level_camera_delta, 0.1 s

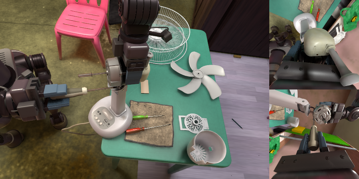R -144 413 217, 97 5 24, -6 -90 43, 25. L 23 393 297, -4 97 -24, 25 -22 -94, 74. Camera 1447, 9 86 51, 99 -10 0

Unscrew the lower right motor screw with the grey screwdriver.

R502496502440497484475 L495498498499502503491
